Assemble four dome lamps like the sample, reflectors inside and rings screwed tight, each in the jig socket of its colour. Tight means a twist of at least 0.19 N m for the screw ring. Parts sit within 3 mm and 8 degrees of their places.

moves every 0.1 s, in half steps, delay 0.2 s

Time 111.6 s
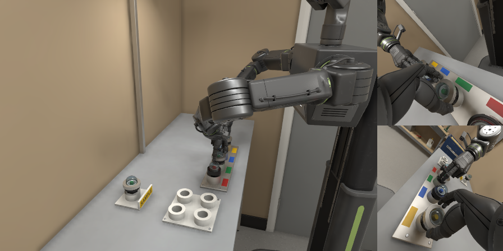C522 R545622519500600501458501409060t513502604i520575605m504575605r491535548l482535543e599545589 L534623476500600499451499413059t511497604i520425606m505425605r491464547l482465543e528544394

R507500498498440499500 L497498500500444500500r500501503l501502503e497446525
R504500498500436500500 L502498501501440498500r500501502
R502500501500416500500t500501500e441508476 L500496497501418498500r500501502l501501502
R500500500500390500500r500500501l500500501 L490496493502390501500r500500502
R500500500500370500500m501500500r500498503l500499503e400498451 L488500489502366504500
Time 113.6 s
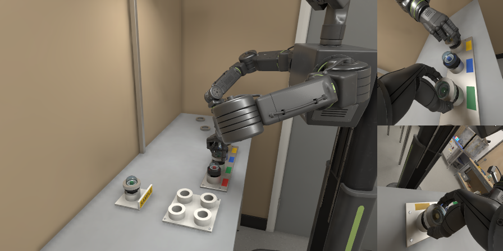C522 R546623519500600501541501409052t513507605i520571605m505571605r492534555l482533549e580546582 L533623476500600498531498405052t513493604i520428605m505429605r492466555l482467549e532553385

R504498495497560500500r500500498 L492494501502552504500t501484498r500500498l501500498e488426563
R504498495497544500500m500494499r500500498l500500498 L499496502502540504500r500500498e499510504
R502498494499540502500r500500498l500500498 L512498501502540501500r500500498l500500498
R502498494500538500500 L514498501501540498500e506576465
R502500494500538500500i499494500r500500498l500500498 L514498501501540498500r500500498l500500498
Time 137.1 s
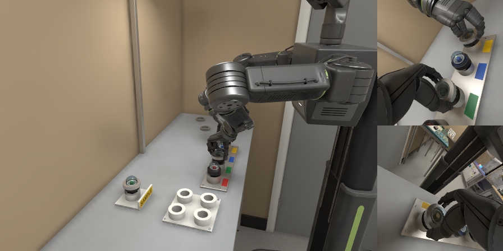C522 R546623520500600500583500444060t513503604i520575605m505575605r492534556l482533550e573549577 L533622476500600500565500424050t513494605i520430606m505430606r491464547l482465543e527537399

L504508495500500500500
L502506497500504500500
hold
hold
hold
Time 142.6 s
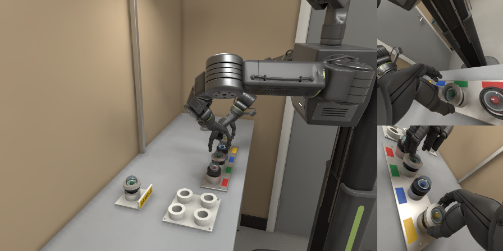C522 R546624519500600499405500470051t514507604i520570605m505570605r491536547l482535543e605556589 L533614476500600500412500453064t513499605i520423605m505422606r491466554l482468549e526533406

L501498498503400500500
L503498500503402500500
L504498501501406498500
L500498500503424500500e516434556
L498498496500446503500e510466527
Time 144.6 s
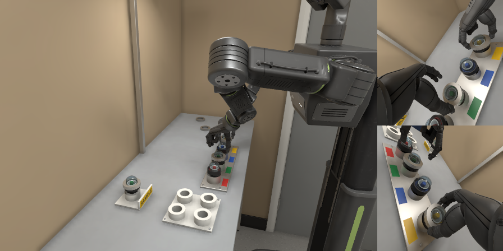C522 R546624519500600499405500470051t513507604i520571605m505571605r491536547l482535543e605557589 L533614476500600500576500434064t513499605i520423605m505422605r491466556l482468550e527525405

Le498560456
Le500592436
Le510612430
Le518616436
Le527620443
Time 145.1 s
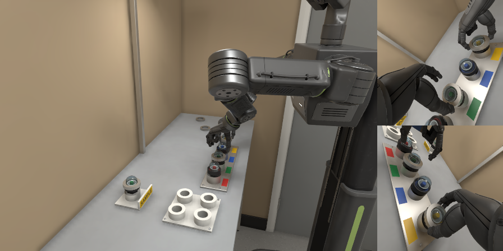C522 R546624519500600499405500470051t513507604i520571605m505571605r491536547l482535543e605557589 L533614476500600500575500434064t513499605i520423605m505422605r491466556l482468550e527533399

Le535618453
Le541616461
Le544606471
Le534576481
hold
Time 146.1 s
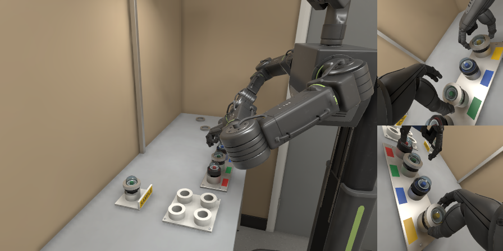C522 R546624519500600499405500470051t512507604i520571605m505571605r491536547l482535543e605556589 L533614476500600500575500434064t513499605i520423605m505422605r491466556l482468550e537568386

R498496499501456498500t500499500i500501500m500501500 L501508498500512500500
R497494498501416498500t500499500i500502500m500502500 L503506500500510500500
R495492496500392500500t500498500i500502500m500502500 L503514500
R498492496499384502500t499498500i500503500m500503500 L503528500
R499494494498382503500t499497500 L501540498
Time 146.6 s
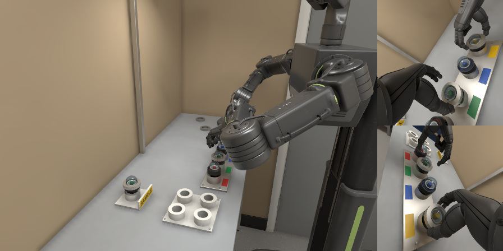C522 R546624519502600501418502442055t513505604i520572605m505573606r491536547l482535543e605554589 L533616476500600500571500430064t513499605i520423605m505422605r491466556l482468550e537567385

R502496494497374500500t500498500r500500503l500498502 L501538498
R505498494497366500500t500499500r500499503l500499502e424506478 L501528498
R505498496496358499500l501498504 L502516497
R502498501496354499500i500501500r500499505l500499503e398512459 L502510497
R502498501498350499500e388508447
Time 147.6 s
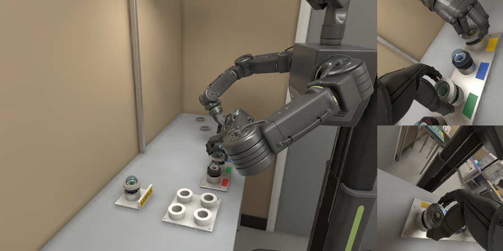C522 R546624519500600500580500440060t512503604i520576605m505575606r491534555l482533548e575551578 L533624476500600500571500429064t513499605i520423605m505422605r491466556l482468550e539571385

Rl500500502
hold
hold
R501498498500506500500t500506500i500495500m501494500 L501500498503506500500t500495500i500507501m500505500
R501496498500518500500t500511500i500489500m501489500e508496506 L501498498503518500500t500489500i500513501m500511500
R501496498500558500500t500512500i500489500m500488500 L501498498500550500500t500489500i500513500m500512500
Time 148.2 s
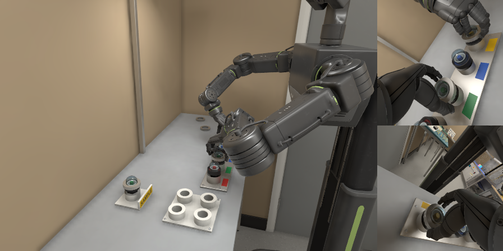C522 R546624519500600500583500444060t512503604i520576605m505575606r491534556l482533550e572549577 L533624476500600500571500429063t513499605i520423605m505422605r491466556l482468550e539571384

R501498498500600500500t500501500i500499500m500499500e566490542 L500498500500584500500t500498500i499498500m500512500
R503498500500632500500t501507500i499500500m500498499r500500499l500500499 L500498500498608499500t500497500i499500500m500500499
R501498498500642500500t502514499i499497499m500495498r500500497l500500498 L499498502501616498500t500490500i499503500m500502499r500500498l500499499
R502498497500638500500t502517499i499494500m499492498l501500498 L500498500501610498500t500484499i500507499m500505498l500500498
R504498495499630502500l501500498e574486528 L502498501503602500500t500484499m500508499r500500497
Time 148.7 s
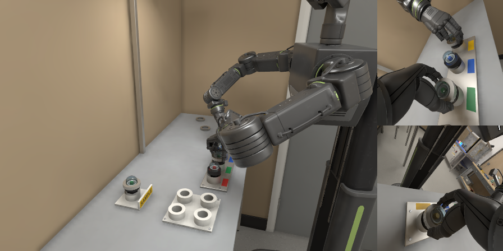C522 R546623519500600501546501411053t512505604i521571606m506571606r491534556l482533550e582548583 L533624476500600499535499406053t513495605i520428606m505430606r491466556l482468550e536562382

R502496494498622503500t502517499i499492500m500491499r500500498l501501498 L503498500503596500500i500507500l501500498
R495492494496616502500r500500498e556516512 L504496501503594500500t500484499m501509499r500500498l501500498
R492492494496614502500r500500498l500500498e555542506 L506498499502594497500i499507500m501508499r500500498
R498500499499620502500i499493499r500500498l500500498e548560498 L504502498501600498500r500500498l500500498
R506506502499626504500 L502504497501602498500
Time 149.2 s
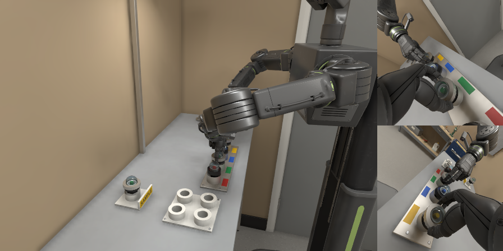C522 R546623519501600502452502412051t512507605i520570606m506570605r492534552l482534547e598546589 L533624476499600499459499409051t513493605i520429606m505429605r491466553l483467547e530550389

R505506504498596506500i499495499r500500498l500500498 L502504497501576498500t499484498r500500498l500500498
R503504500498554506500 L502502497501542498500
hold
Ri499493500r500501499l500501499 Lr500499498l500499499
R501502498
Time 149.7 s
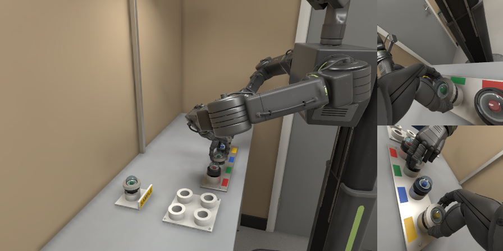C522 R546624519501600499405500468051t512507605i520570605m506571605r492534549l482534544e605556589 L533624476500600500414500449051t513493605i520430606m505430605r492466550l482467545e529555399

Rt502514499i499494500m499493499 Lt500487500i499506500m500507499
R503500500t501505500i500498500m500497500 L501498498498498499500t500495500i500502500m500503500r500500501
R503496500500492500500t500499500i500501500m500501500r500499501l500499500 L501496498500492500500t500501500i500499500m500499500l500501501
R501496498501460498500t500499500i500501500 L501494498500460500500t500501500r500501501
R497494498501420498500t500498500i500502500m500502500 L504492498500422500500t500502500i500498500m500498500e505478446
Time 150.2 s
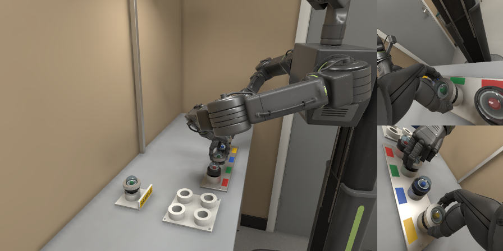C522 R546624519500600499405500470052t512507605i520571605m505571606r492534548l482535543e605556589 L533624476500600500414500450052t512494604i520429606m505429606r492466549l482466544e529555400

R495492496500396500500t500498500i500502500m500502500 L506492499500396500500t500502500i500497500m500498500
R496490495499392502500t499497500i500502500m500503500 L504494501502390501500t500503500i500496500m500497500
R498492493498396503500t500498500i500503500r500500501l500500501 L503496502502394501500t500502500i500498500m500497500
R500496493498394503500t500499500r500500502l500500503 L502494501503396500500t500501500r500500502l500500502e513498460
R504498495497390500500r500501504 L497492500504392498500l501500503e531560448
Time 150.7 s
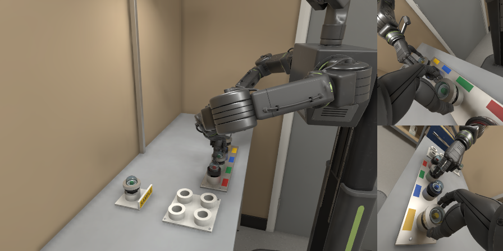C522 R545623519502600501439502420059t512503605i520574605m505575606r492533549l482534543e604551590 L533623476499600498459498409059t512497604i520425606m505426606r492467549l482467545e529550391

R506498495498382499500r500500504l501499505 L491494498503384500500r500499504
R504498498498370499500r500500503e415514470 L495500494503370502500t500499500r500500503
R503498502498360499500e398510459 L502506494502370504500r500499503l500500501e538606503
R502500501498354499500r500500502e385500447 L505504496504406505500r500500502l500500502
R501500498498364499500l500500501e382480440 Lr500500502
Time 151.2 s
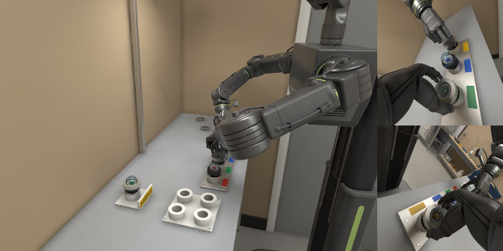C522 R546623519500600501522501403061t512503605i520576605m505575606r492533554l482533549e592552586 L533623476502600498542498409060t512497604i520425606m505424606r492466553l482467548e535560382

R501500498501406498500 L501500498500484503500
R501498498501452498500 Ll500500501
hold
hold
hold
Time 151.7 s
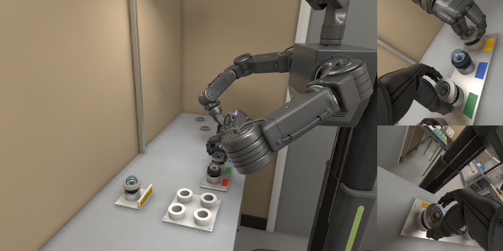C522 R546623519500600500582500443061t512503605i520576605m505575606r492533555l482533550e573550577 L533624476500600500568500427060t512497604i520425606m505424606r492466556l482467550e538570384

hold
Rt500499500i500499500m500499500 Li500499500
R501500498500506500500t500505500i500493500m500494500e497488500 L501500498502506501500t500494500i500505500m500506500
R501500498500518500500t500510500i500488500m500488500e502488504 L501498498500518500500t500488500i500511500m500511500
R501500498502558501500t500510500i500488500m500488500 L500498497500560500500t500488500m500512500e485448484
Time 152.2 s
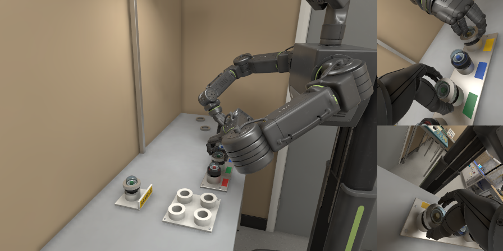C522 R546624519500600500582500443059t512503605i520574605m505574606r492533555l482533550e573549577 L533624476500600500567500426058t512496604i520425606m505425606r492466556l482467550e538570384

R503500500503598500500t500499500i500499500m500500499 L497496500498600499500t500498500i499499500m500500499
R500498500500616500500t501506500i499499500m500498499r500500499l500500499 L497496500501616498500t501492500i499501500m500502499r500500499l500500499
R500498500498612499500t502513499i499496499m500496498r500500498l501500498 L500496503501610498500t501486499i499504499m500506498r500500497l501500498
R501498498499606502500t503516499i499493500m500493499r500500497e571490532 L499496504503602500500t500484499i499507500m500508499
R502498497499604502500l501500498 L500496503503598500500i500507500m500508499l501500498e478462543
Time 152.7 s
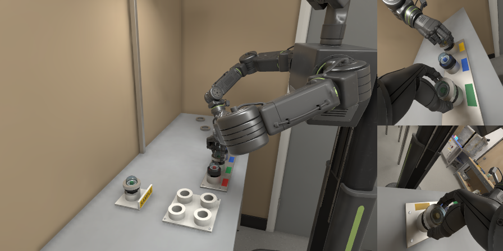C522 R546624519501600501540501408053t512505605i520570605m506570605r492533555l482533550e581548582 L533624476501600499517499401052t513493605i520428606m505428605r492466555l482467550e534558383

R504498495499604502500t502516499i499491500m499491499r500500498l501500498 L506496502503600500500t500483498i500507500r500500498l500500498e493520532
R502498494499604502500r500500498l500500498 L510498500504604498500t498483498r500500498l500500498
R498496493497606500500r500500498l500500498e552514511 L507502498502608497500r500500498l500500498
R494494495497608500500e554536508 L502506497502610497500
R498500499499616502500m500493499r500500498l500500498e553558502 L501506496501586498500r500500498l500499498
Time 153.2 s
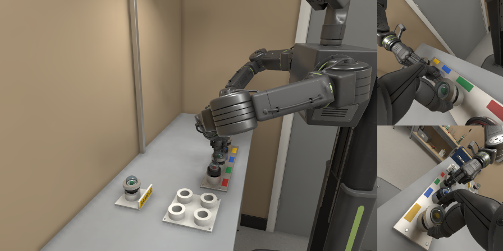C522 R546624519501600502463502407051t512506605i520569606m505569605r492533551l483533546e595545589 L533624476499600499444499417050t513493605i520429606m505429605r492466551l482467546e530551390

R503508502500626503500 L502504497501550498500
R505506504500608507500
R504504501498568506500t504517499r500501498l500501499 Lm501508499r500499498l500499499
R503504500
hold
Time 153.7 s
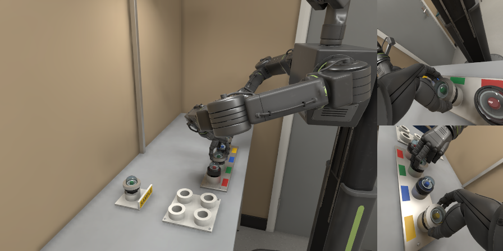C522 R545624519501600500407501464051t511506604i521569606m505569605r492533549l482533544e604555589 L533624476500600500413500450051t512492604i520429606m505429605r492466549l482466544e529555400

hold
Rt503515499r499501500 Lt502485499r499499499
R504500498502498501500t501507500i499496500m500496500r500501500 L501500498500498500500t501493500i500503500m500504500
R503496500502490501500t499500500i500501500m500500501r500499500 L501496498500490500500t500501500i500499500m500500501r500501500
R501496498501456498500t500499500m500501500r500499500 L504494498500456500500m500499500r501501501
R497494498501418498500t500498500i500501500m500501500 L506494499500418500500t500501500i500498500m500498500e507482443
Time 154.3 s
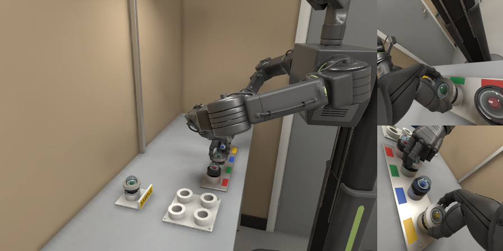C522 R545624519500600499405500470051t512506605i520570606m505570606r492535548l482534544e605556589 L533624476500600500413500450051t512493604i521429606m506429605r491465547l482466543e529555400

R495492496500394500500t500498500i500502500m500502499 L506494499500394500500t500502500i500498500m500498499
R496490495499390502500t500497500i500502500m500503500 L503496500500388500500t500503500i500497500m500497500
R499492494498392503500t500498500i500502500 L502496501503390500500e504460461
R502496494497390500500t500499500i500503500m500503500r500500503l500499503 L502494501503392500500t501502500r500500502l500500501e519516454
R505498494497384500500t500501500 L494492501504388498500r499500503l500501503e535572449
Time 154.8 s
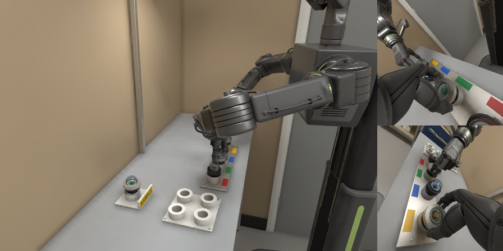C522 R545623519502600501435502424057t512503605i520573606m505573606r492534548l482534544e603551590 L533624476499600498453498412057t511496604i521426606m506426605r492466548l482466543e530551390

R506500495498374499500r500500506l500501504 L492496497503376500500t501500500i499500500e545606459
R503498500497364500500t501501500r500501503l500500503 L498502493502364504500r499499504l501502503e548618486
R502498504498358499500m501500500r500501503l500500503e397512454 L504504495504376505500r500500503l500501504e534594511
R502500501498354499500r500500502e383496443 L504502498504418505500
R501500498500374497500e388476442 L503500500r500500502
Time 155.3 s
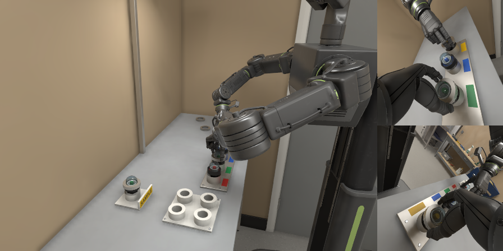C522 R546624519500600501518501402060t512503605i520576606m505576606r492534553l482533548e591552586 L533623476502600498538497407060t512497604i520425606m506424606r492466552l482467547e536563382

R500500497501420498500
L502500497502498501500r500500501
hold
R504498501
R503498500500498500500
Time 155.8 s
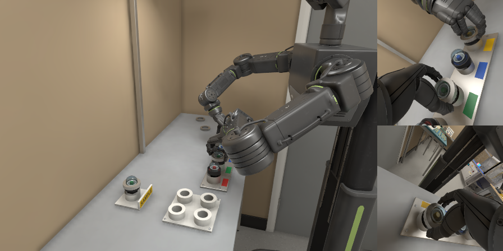C522 R545624519500600500582500443060t513503605i520576606m506576606r492534555l482533549e573550577 L533624476500600500568500427060t512497604i520425606m506424606r492466555l482467550e539570384

hold
hold
R501500498500506500500t500505500i500497500m500495500e499490502 L501500498500506500500t501495500i500504500m500505500
R503500500500518500500t500510500i500491500m500490500e504488505 L503498500499518502500t501489500i500509500m500510500
R503498500500556500500t500512500i500490500m500488500 L500498500497560500500t500488500i500511500m500512500
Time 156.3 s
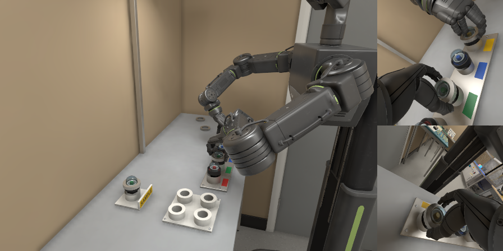C522 R546624519500600500583500444060t513503605i520576606m506576606r492534555l482533549e572550577 L533624476500600501568500427060t512497604i520425606m506424606r492466555l482467550e539570383

R503498500500594500500t500499500i500494500m500497500 L499498502498600499500t500499500i500499500m500506500e467412491
R501498498500610500500t501507500i499500500m500498499 L499496502500616497500t501493500i500501500m500503499
R501498498500608500500t502515499i498498500m499495498r500500498l501500498 L500496503501612498500t501485499i500505500m500506498r500500498l501499498
R501498498499602502500t503521498i498495500m499491498e568486533 L500496503503606500500t501480498i499509500m500508498
R502498497499602502500i499493499r500500497 L502498501503602500500i499509499m500509498r500500498
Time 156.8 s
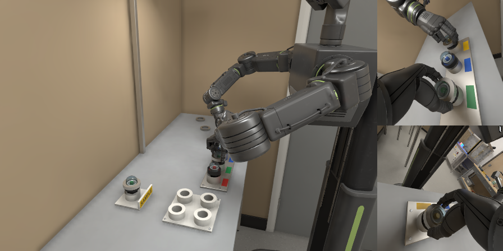C522 R546624519500600501550501413053t512505605i521570606m506571606r492534555l482533549e581548582 L533624476500600499525498403053t513494604i520428606m505429606r492466555l482467550e534559382

R502496494499602502500t502520498i499492499m500490498l501500498 L506496502503604500500t501480498i499509499m500509498r500500498l500500498
R502496494499604502500r500500498 L510498500501608498500r500500498
R502498494497606500500r500500498l500500498e558508516 L507502498502616497500r500500498l500500498
R501498496497608500500r500500498l500500498e558534508 L502506494502610497500
R500500497497604500500 L501504496502576497500r500500498l500499498
